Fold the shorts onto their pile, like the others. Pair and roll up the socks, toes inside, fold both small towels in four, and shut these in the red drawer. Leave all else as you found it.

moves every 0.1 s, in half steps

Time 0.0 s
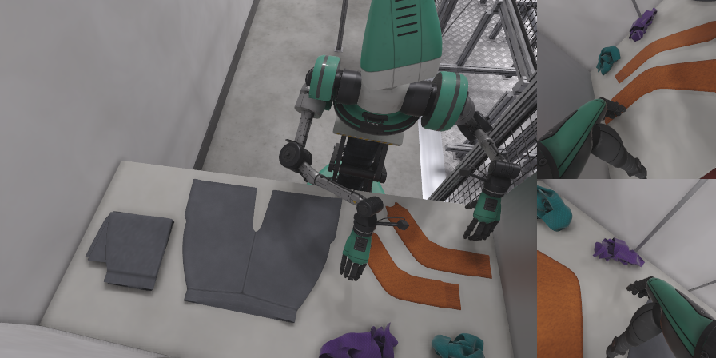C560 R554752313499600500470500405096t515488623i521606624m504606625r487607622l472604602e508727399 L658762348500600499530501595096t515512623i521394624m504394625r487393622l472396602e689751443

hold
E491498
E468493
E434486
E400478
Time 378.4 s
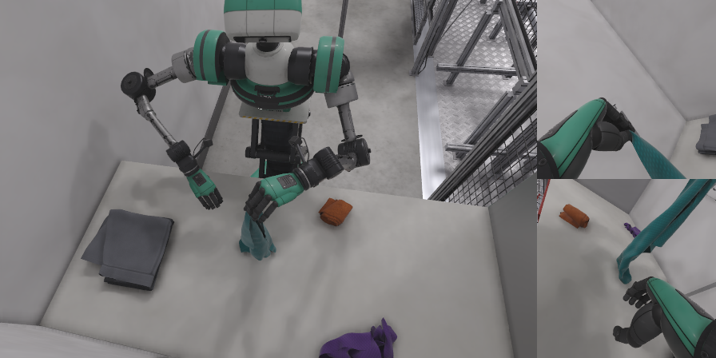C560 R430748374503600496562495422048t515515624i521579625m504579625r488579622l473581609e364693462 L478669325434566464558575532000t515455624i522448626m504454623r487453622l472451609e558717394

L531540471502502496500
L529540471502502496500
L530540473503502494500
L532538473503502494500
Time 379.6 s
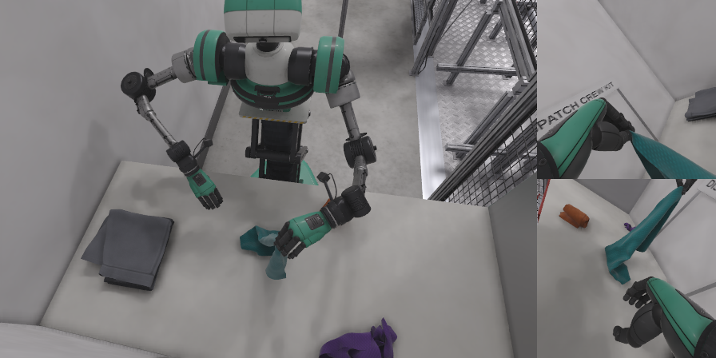C560 R430748374503600496562495422048t515515624i521579625m504579625r488579622l473581609e364693462 L494690309440574470566567533000t515455624i522448626m504454623r487453622l472451609e563716395

L504504498
hold
hold
hold
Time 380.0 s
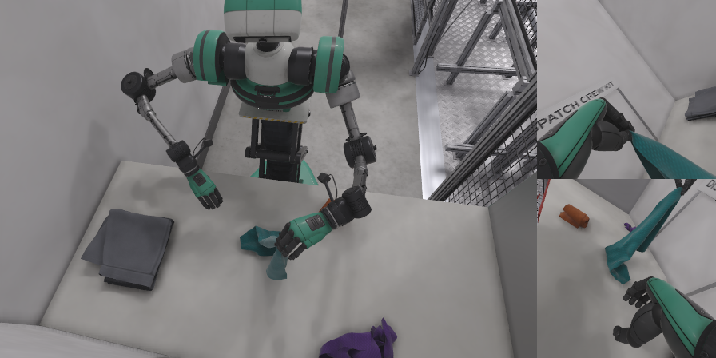C560 R430748374503600496562495422048t515515624i521579625m504579625r488579622l473581609e364693462 L495690309440574470566567533000t515455624i522448626m504454623r487453622l472451609e563716395

hold
hold
hold
hold
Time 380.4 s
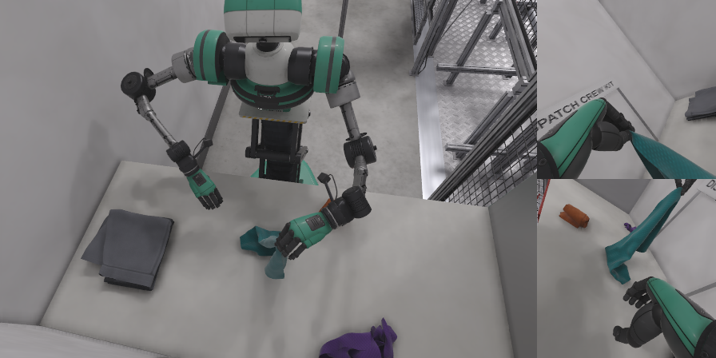C560 R430748374503600496562495422048t515515624i521579625m504579625r488579622l473581609e364693462 L495690309440574470566567533000t515455624i522448626m504454623r487453622l472451609e563716395

hold
hold
hold
hold
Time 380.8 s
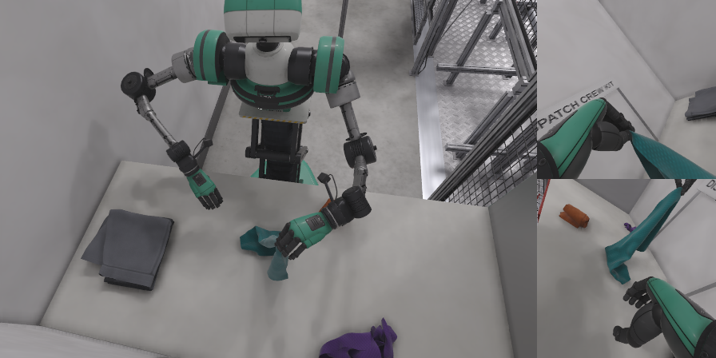C560 R430748374503600496562495422048t515515624i521579625m504579625r488579622l473581609e364693462 L495690309440574470566567533000t515455624i522448626m504454623r487453622l472451609e563716395

hold
hold
hold
hold
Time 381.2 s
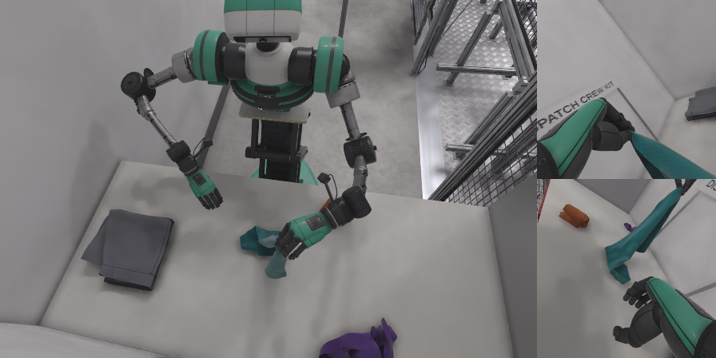C560 R430748374503600496562495422048t515515624i521579625m504579625r488579622l473581609e364693462 L495690309440574470566567533000t515455624i522448626m504454623r487453622l472451609e563716395

hold
hold
hold
hold
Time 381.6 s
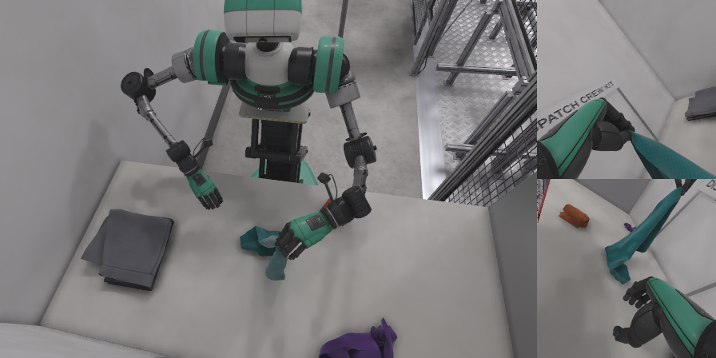C560 R430748374503600496562495422048t515515624i521579625m504579625r488579622l473581609e364693462 L495690309440574470566567533000t515455624i522448626m504454623r487453622l472451609e563716395

hold
hold
hold
hold
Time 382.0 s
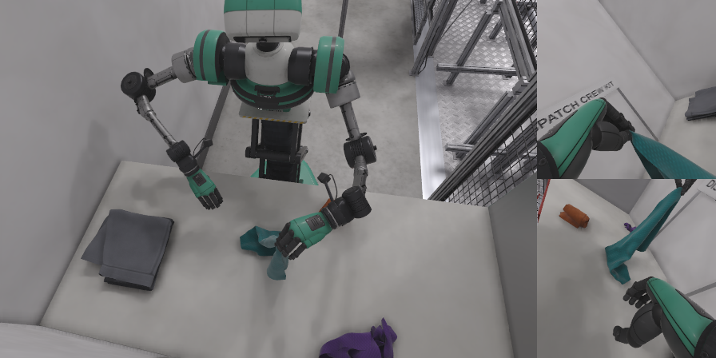C560 R430748374503600496562495422048t515515624i521579625m504579625r488579622l473581609e364693462 L495690309440574470566567533000t515455624i522448626m504454623r487453622l472451609e563716395

hold
hold
hold
hold
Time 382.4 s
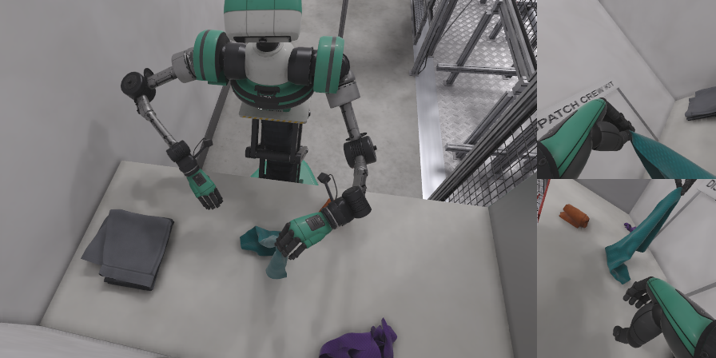C560 R430748374503600496562495422048t515515624i521579625m504579625r488579622l473581609e364693462 L495690309440574470566567533000t515455624i522448626m504454623r487453622l472451609e563716395

hold
hold
hold
hold
hold
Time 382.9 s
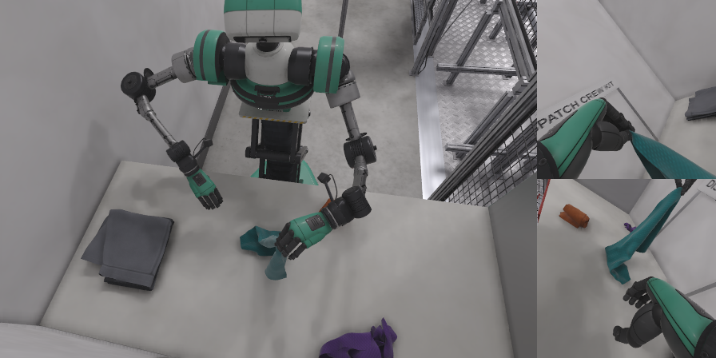C560 R430748374503600496562495422048t515515624i521579625m504579625r488579622l473581609e364693462 L495690309440574470566567533000t515455624i522448626m504454623r487453622l472451609e563716395

R507502491500496500500t500502500i500499500m500499500r500499500l500499500
R516504482500492500500t500508499i500496500m500498499
R527508471502488500500t500503500i500499500m500499500
R533510465502486500500t500499500
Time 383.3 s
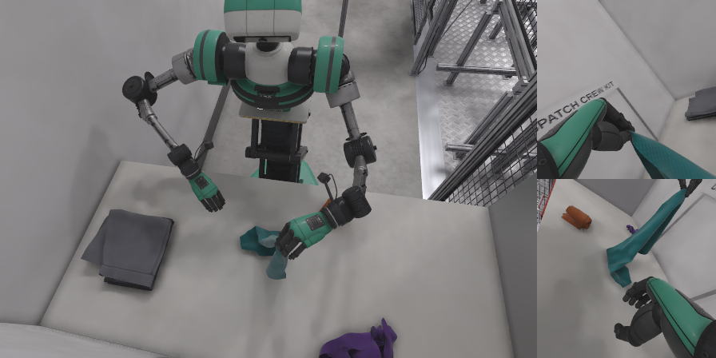C560 R433749371503600496566495425042t515520624i521576625m504578625r488578622l473580609e366695458 L494690309440574470566567533000t515455624i522448626m504454623r487453622l472451609e563716395

R536514460500486502500
R534514461500484502500
R535516463500484500500
R535518463500484500500
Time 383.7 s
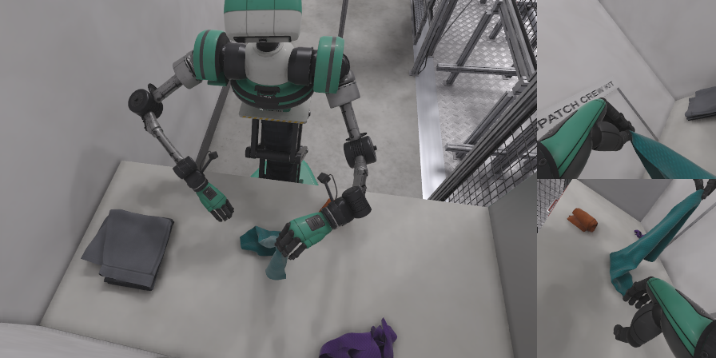C560 R440753363503600498574496433045t515517624i521577625m504578625r488578622l473580609e371701447 L495690309440574470566567533000t515455624i522448626m504454623r487453622l472451609e563716395

R535520463498484500500
R532520461498484500500
R532520461500484502500
R533520463500484502500e538508452
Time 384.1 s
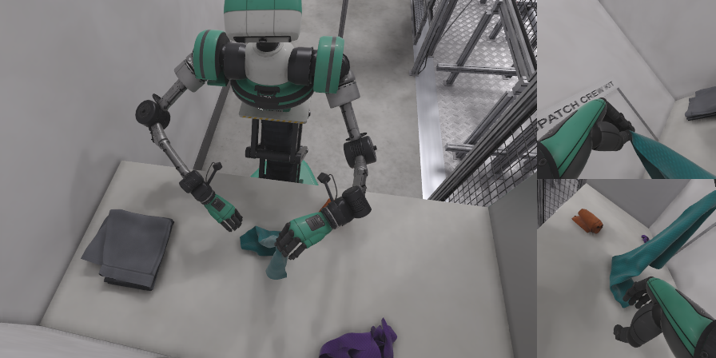C560 R447757355503600499581497442046t515517624i521577625m504578625r488578622l473580609e379705437 L495690309440574470566567533000t515455624i522448626m504454623r487453622l472451609e563716395

R533522463500486500500
R533522463500486500500
R531526465500484502500
R527530467498484502500
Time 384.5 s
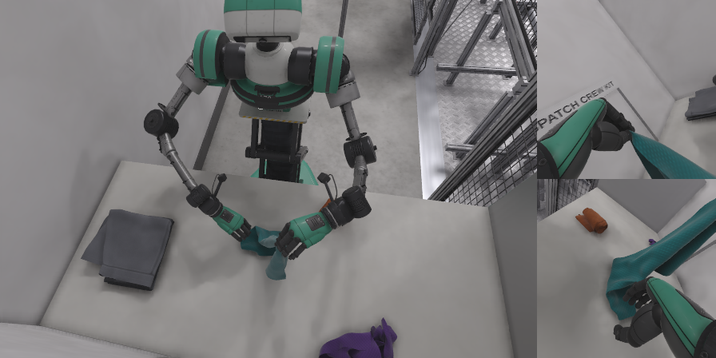C560 R453762347502600500587498452046t515517624i521577625m504578625r488578622l473580609e388707428 L495690309440574470566567533000t515455624i522448626m504454623r487453622l472451609e563716395

R520534474498488500500
R511536485500492500500
R505530493
R502522498
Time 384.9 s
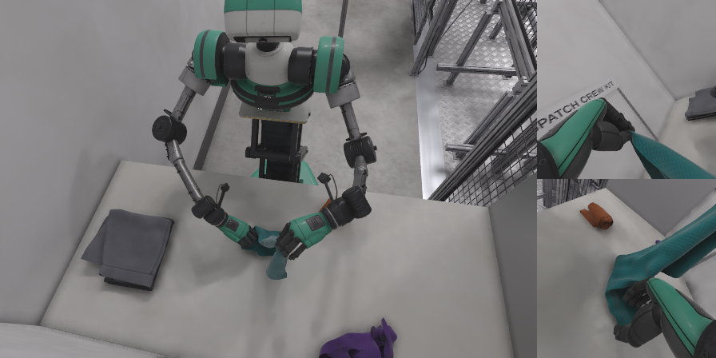C560 R456769343502600500591498457046t515517624i521577625m504578625r488578622l473580609e394710424 L495690309440574470566567533000t515455624i522448626m504454623r487453622l472451609e563716395

hold
hold
hold
R500500500
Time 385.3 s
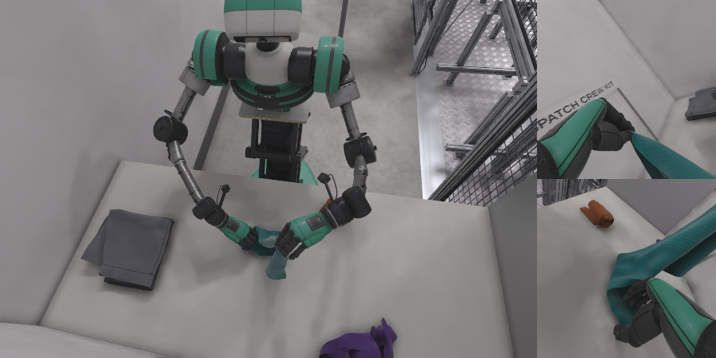C560 R456771343502600500590498457046t515517624i521577625m504578625r488578622l473580609e395710424 L495690309440574470566567533000t515455624i522448626m504454623r487453622l472451609e563716395

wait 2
R500502500
R500506500
R500508502
R500506502
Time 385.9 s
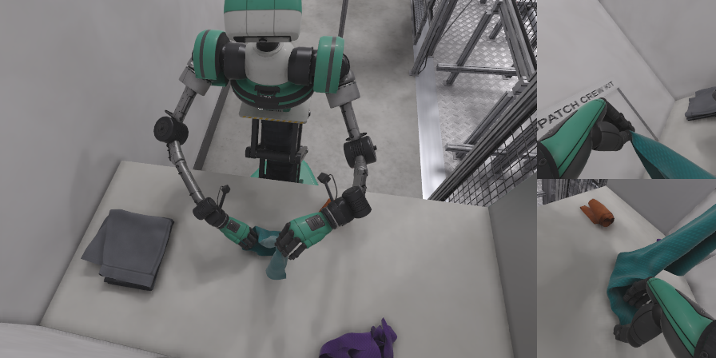C560 R456772343502600500590498457046t515517624i521577625m504578625r488578622l473580609e395711424 L495690309440574470566567533000t515455624i522448626m504454623r487453622l472451609e563716395

R500506500
R500506500
R500506500
R500504500
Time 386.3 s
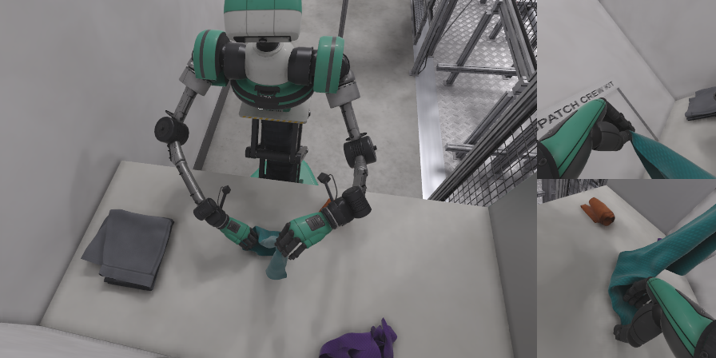C560 R456773343502600500590498457046t515517624i521577625m504578625r488578622l473580609e396712424 L495690309440574470566567533000t515455624i522448626m504454623r487453622l472451609e563716395

R500502500
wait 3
R500504500
hold
hold
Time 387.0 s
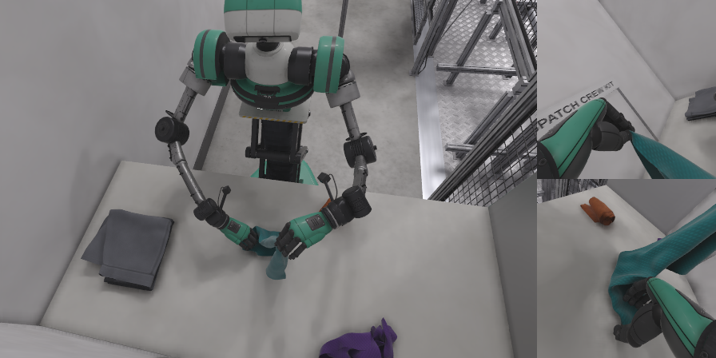C560 R457773343502600499590498457046t515517624i521577625m504577625r488578622l473580609e396712424 L495690309440574470566567533000t515455624i522448626m504454623r487453622l472451609e563716395

R498506500i501500500
Rt500499500
hold
hold
Rt500503500i500497500m500496500r500496500l500496500
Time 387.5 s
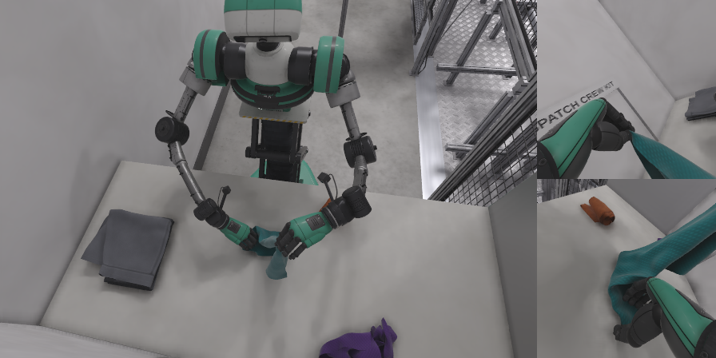C560 R457773343502600499590498457045t515517624i521577625m504577625r488578622l473580609e396712424 L495690309440574470566567533000t515455624i522448626m504454623r487453622l472451609e563716395

Rt500504500i500496500m500495500r500495500l500495500
Ri500496500r500495500l500495500
R500506502t500504500i500496500m500495500r500495500l500495500
Rt500504500i500496500m500496500r500495500l500495500
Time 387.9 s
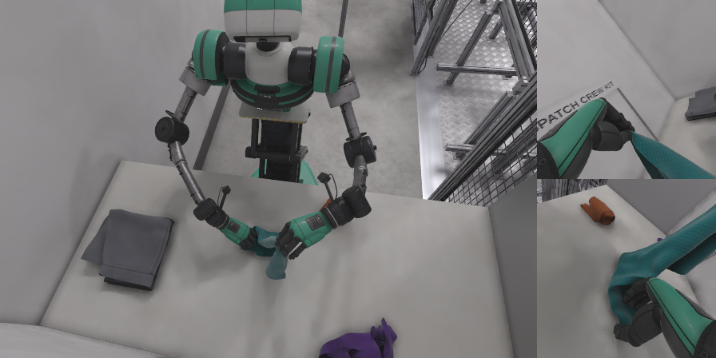C560 R456773343502600499590498457038t515518624i521572625m504571625r488571622l472573609e396712424 L495690309440574470566567533000t515455624i522448626m504454623r487453622l472451609e563716395

Rt500504500i500496500m500496500r500495500l500495500
Rt500505500i500496500m500496500r500495500l500495500
Rt500505500i500496500m500496500r500495500l500495500
Rt500506500i500496500m500496500r500495500l500495500
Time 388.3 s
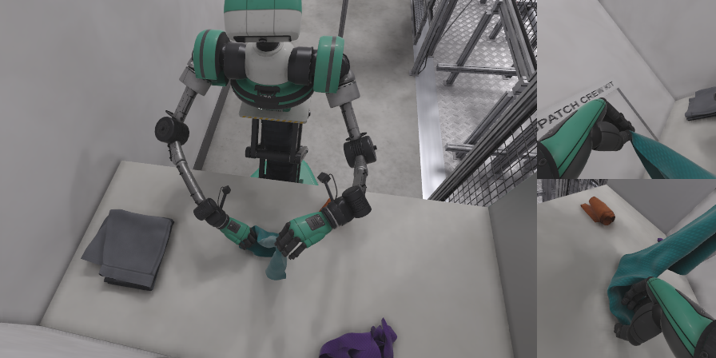C560 R456773343502600500590498457032t515520625i521568625m504566625r488565622l472567609e396712424 L495690309440574470566567533000t515455624i522448626m504454623r487453622l472451609e563716395

Rt500506500i500496501m500496501r500495500l500495500
Rt500507500i500496501m500496501r500495500l500495500
Rt500507500i500495500m500496500r500495500l500495500
Rt500506500i500493500m500495500r500495500l500495500
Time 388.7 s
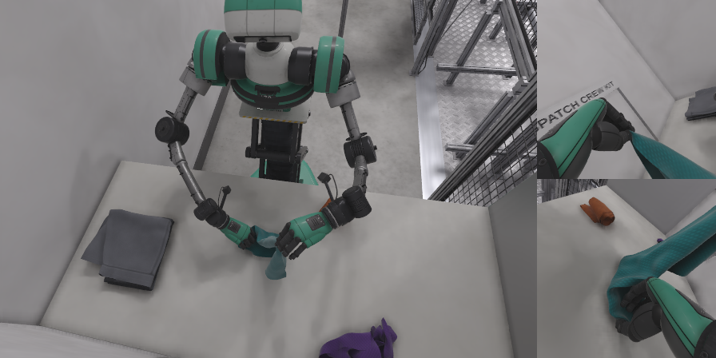C560 R457773343502600499590498457019t515527625i521563626m504561625r488559622l472560609e396712424 L495690309440574470566567533000t515455624i522448626m504454623r487453622l472451609e563716395

Rt500506500i500493500m500495500r500495500l500495500
Rt500506500i500493500m500495500r500495500l500495500
Rt500506500i500492499m500495500r500494500l500494500
Rt500506500i500492499m500495500r500494500l501494500
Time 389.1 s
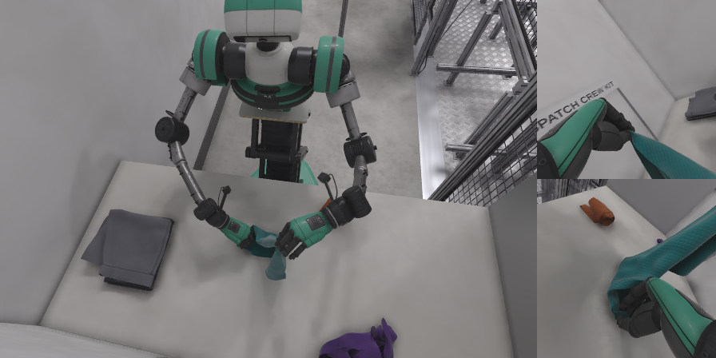C560 R457773343502600499590498457006t515534625i521555626m504555625r488552622l472554609e396712424 L495690309440574470566567533000t515455624i522448626m504454623r487453622l472451609e563716395

Rt500507500i500493499m500495500r500494500l501494500
Rt500507500i500493499m500495500
Rt499508499i500494498m500495500
Rt499503498m500494499
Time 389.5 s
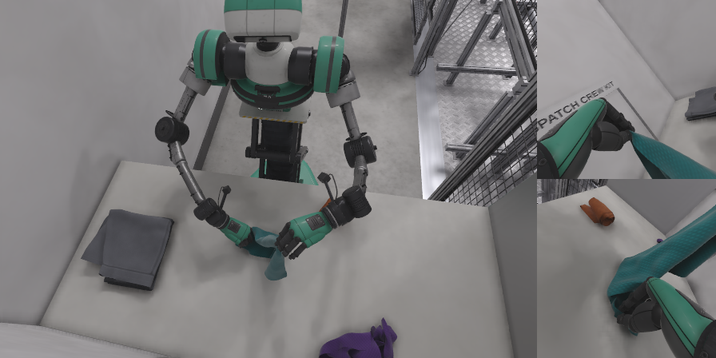C560 R457773343502600499590498457001t515535626i522550625m504552626r488547622l473549609e396712424 L495690309440574470566567533000t515455624i522448626m504454623r487453622l472451609e563716395

Rt501517494i499492497m500496497
Rt503533487i498486494m500492496
Rt505546478i497480490m501489494
R498506500t506546476i497478489
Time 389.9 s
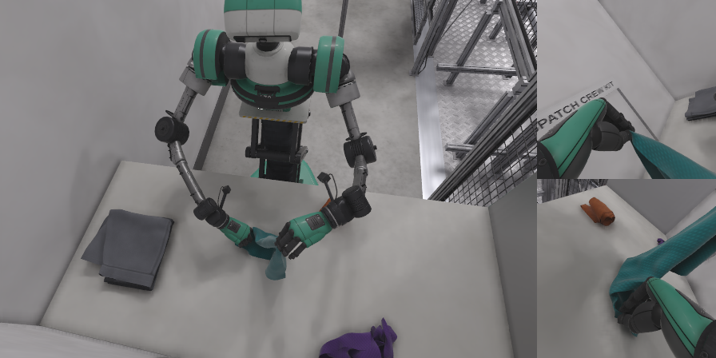C560 R457773343502600499590498457000t515536626i520550625m504552626r488547622l473549609e396712424 L495690309440574470566567533000t515455624i522448626m504454623r487453622l472451609e563716395

Rt506545476
Rm500487493
hold
hold
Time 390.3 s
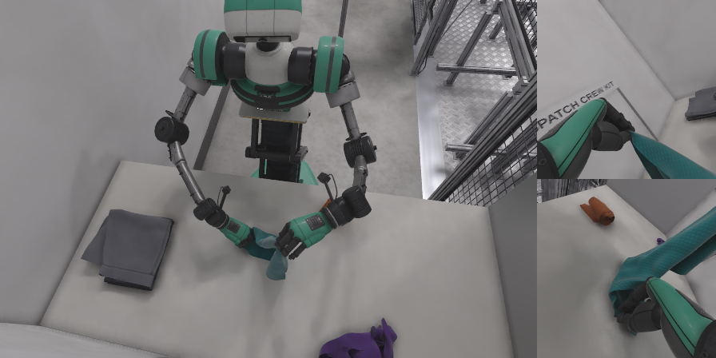C560 R456773343502600499590498457000t516537626i522550626m506552626r488547622l473549609e396712424 L495690309440574470566567533000t515455624i522448626m504454623r487453622l472451609e563716395

hold
hold
hold
hold
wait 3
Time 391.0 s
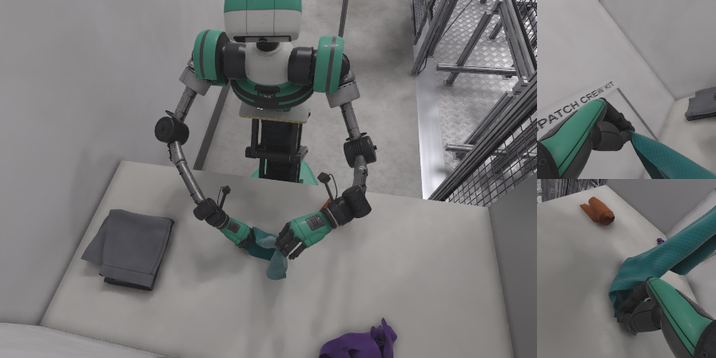C560 R456773343502600499590498457000t516537626i522550626m506552626r488547622l473549609e396712424 L495690309440574470566567533000t515455624i522448626m504454623r487453622l472451609e563716395

R500506502
hold
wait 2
R500508502
hold
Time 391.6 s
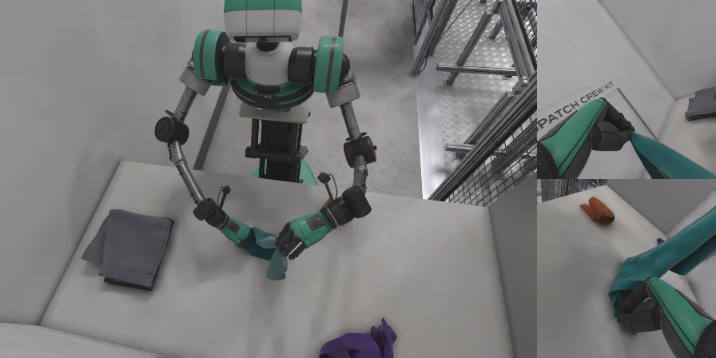C560 R456773343502600499590498457000t516537626i522550626m506552626r488547622l473549609e396712424 L495690309440574470566567533000t515455624i522448626m504454623r487453622l472451609e563716395

hold
R500506502
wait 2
R498494504500500500500 L504498502502502498500
R492478505500502498500 L508496503502502496500
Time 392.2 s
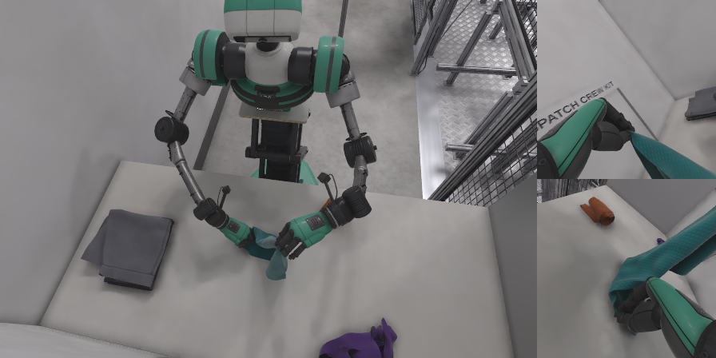C560 R456773343502600499590498457000t516537626i522550626m506553627r488547622l473549609e395711424 L495690309440575471567567533000t515455624i522448626m504454623r487453622l472451609e563716395

R486456503497502494500 L515492509501504494500
R484440505497502492500 L519492512503506494500
R480434506495504492500 L521492514503506492500
R476434506495504492500 L521494512503506492500
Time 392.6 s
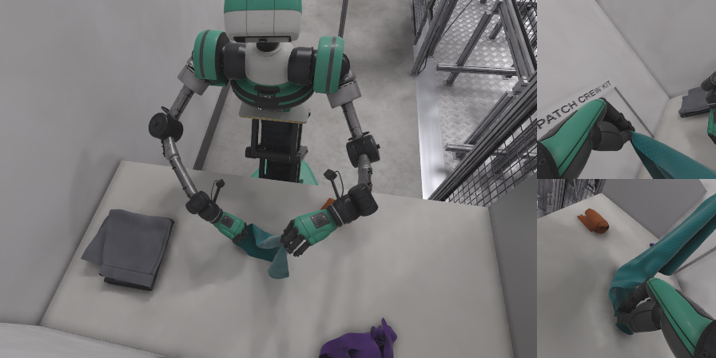C560 R453762344506600497589493455000t516537626i522550626m506553627r488547622l473549609e389709427 L499689311443578474571563532000t515454624i522448626m504455623r487453622l472451609e565714395

R474436506497504492500 L519496512503506492500
R472438507497504492500 L519498512505506491500
R471440507497504492500e470478519 L519500512503504494500
R468440505497504492500e470476521 L521500514503504494500
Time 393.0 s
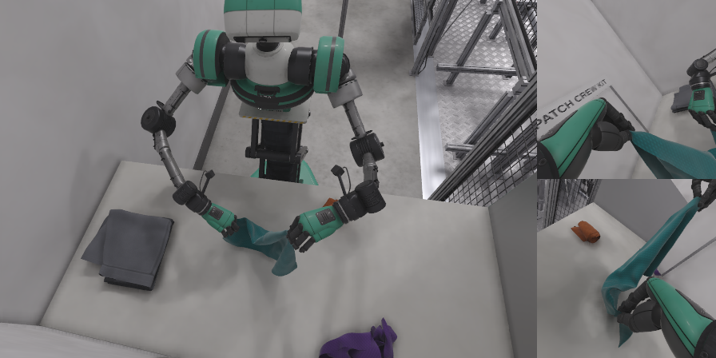C560 R448749345511599494587487453000t516537626i522550626m506553627r488547622l473549609e383705432 L503689314446581478575558531000t515454624i522448626m504455623r487453622l472451609e568712394

R464442505497506492500 L521502514503504494500
R462442506495506492500 L521504512501504494500
R461444508495504492500 L519506512502504496500
R460446506495504492500 L519508514504506496500
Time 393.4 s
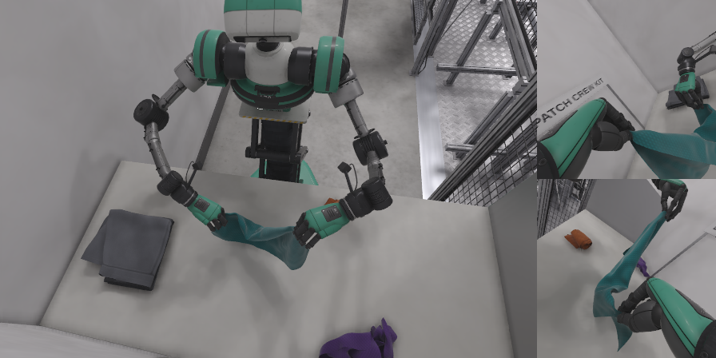C560 R441738346516598490585482450000t516537626i522550626m506553627r488547622l473549609e377701436 L507690316449584480578555530000t515454624i522448626m504455623r487453622l472451609e571711395

R460446506497504492500 L519508514503506494500
R458446506497506492500 L519508512501504494500
R460444506495506492500 L517508512501504494500
R458446506495506492500 L517508514503504494500
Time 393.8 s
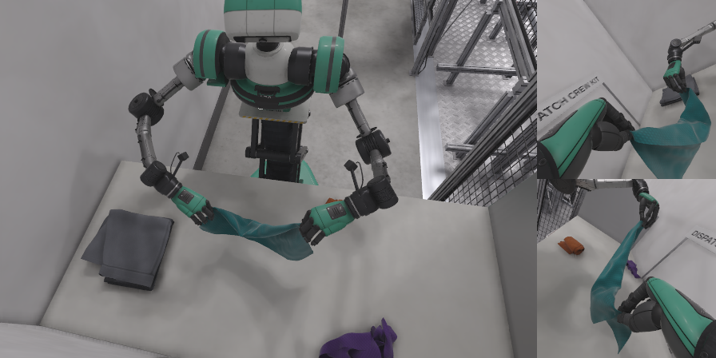C560 R432725347521597486581475448000t516537626i522550626m507553627r488547622l473549609e373698441 L511692319452586483581551528000t515454624i522448626m504455623r487453622l472451609e573711396

R458448506495506492500 L515508515503504494500
R458448504495506492500 L515510515501502494500
R458446504495506492500 L515510515501502494500t506465479
R456446504495506492500e484478522 L515512515503502494500
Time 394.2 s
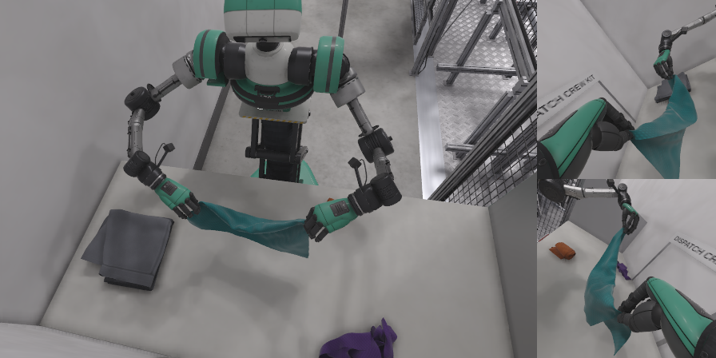C560 R424714348526595481577468445000t516537626i522550626m507553627r488547622l473549609e370695446 L515694322456588485584547527000t515454623i522448626m504455623r487453622l472451609e576711398

R456448504495506492500 L513514515503504494500
R456450502495506492500 L513514513501504494500
R458456502495506492500 L511512513501502494500
R464462501495506494500 L509512511501502494500
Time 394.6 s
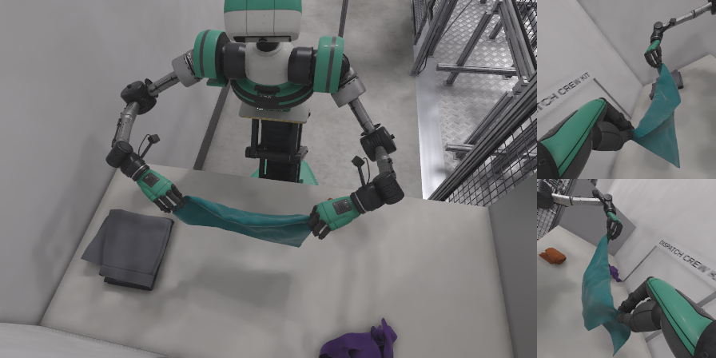C560 R415704348530593477573462443000t516537626i522550626m507553627r488547622l473549609e367692450 L517697325459590488587543526000t515454623i522448626m504455623r487453622l472451609e578712400

R472470503498504496500 L507510509502502496500
R480478502498502498500 L505506508
R490488501500502498500
L502500500500500498500
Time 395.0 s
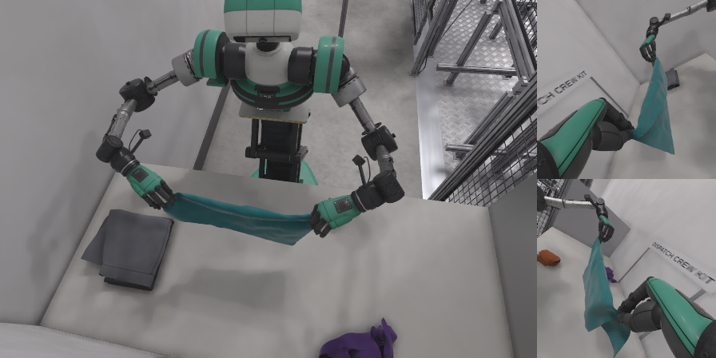C560 R410699349531592474571460442000t516537626i522550626m507553627r488547622l473549609e366690451 L519698327461591488587541526000t515454623i522448626m504455623r487453622l472451609e579712401

hold
L500500500
hold
hold
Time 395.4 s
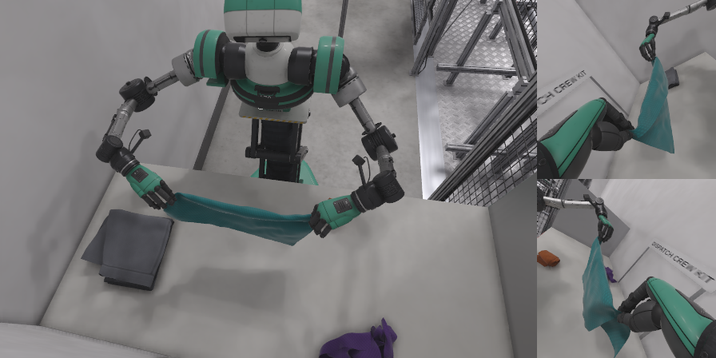C560 R410699349531592475571460442000t516537626i522550626m507553627r488547622l473549609e366690451 L519699327462592488588540526000t514454623i522448626m504455623r487453622l472451609e579712401

hold
hold
L498500502
hold
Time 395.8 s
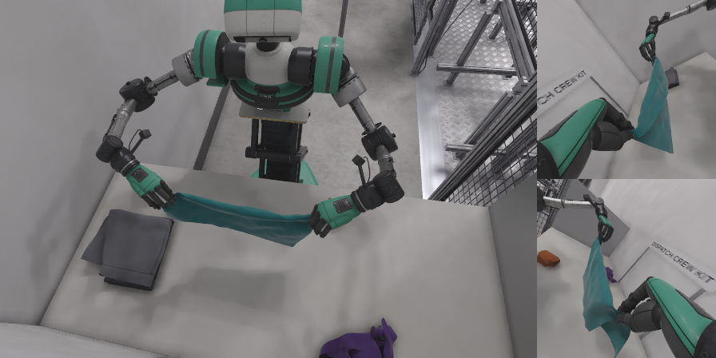C560 R411699349531592475571460442000t516537626i522550626m507553627r488547622l473549609e366690451 L518699327462592488588540526000t514454623i522448626m504455623r487453622l472451609e579712401

hold
hold
hold
hold
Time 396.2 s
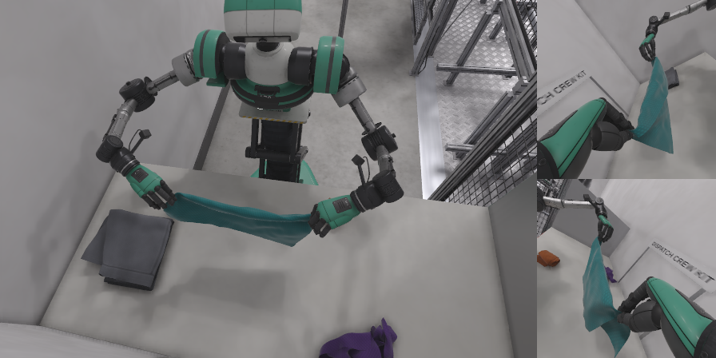C560 R411699349531592475571460442000t516537626i522550626m507553627r488547622l473549609e366690451 L518699327462592488588540526000t514454623i522448626m504455623r487453622l472451609e579712401

hold
hold
R501500510 L493500493
R500502520 L485502485
R501504530 L472506479
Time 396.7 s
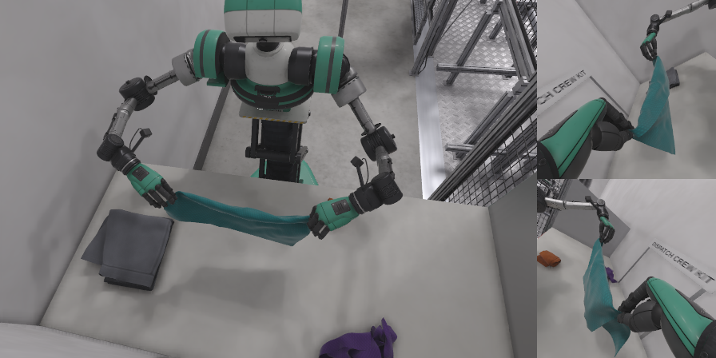C560 R411700351531592474571460442000t516537626i522550626m507553627r488547622l473549609e366690453 L517699325461592489588540526000t514454623i522448626m504455623r487453622l472451609e578712400

R502506540500500502500 L465508473
R502508546 L461512472
R503512550502500502500 L463512473500500498500
R503514548 L464516477
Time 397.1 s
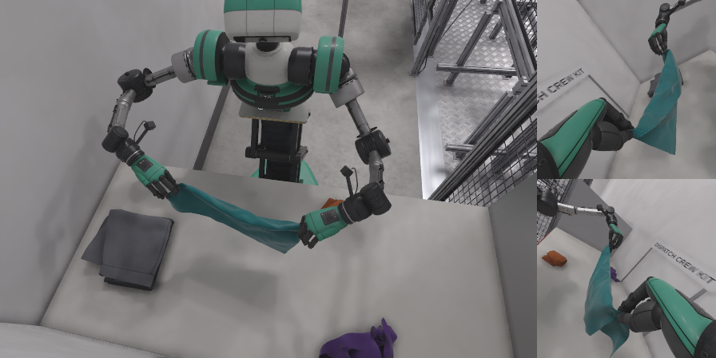C560 R411701358530592474571461442000t516537626i522550626m507553627r488547622l473549609e363688463 L510701320462592489588540526000t514454623i522447626m504455623r487453622l472451609e572711395

R505516548502502502500 L468520479500498498500
R504520546 L472522483
R504522546502502502500 L477522486500500498500
R504524544 L483526492
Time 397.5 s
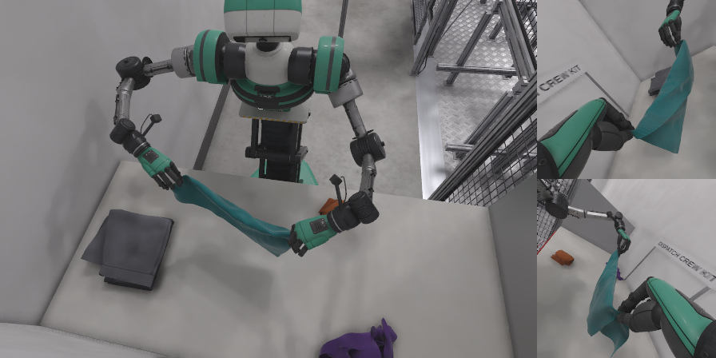C560 R412706369528593475571463440000t516537626i522550626m507553627r488547622l473549609e361682474 L503706316463592489588538526000t514454623i522447626m504455623r487453622l472451609e567711393

R504528542502500502500 L490528497502500498500
R504532538502500502500 L496532504
R503532536 L503536512500498498500
R505532532502502502500 L510538519500500496500
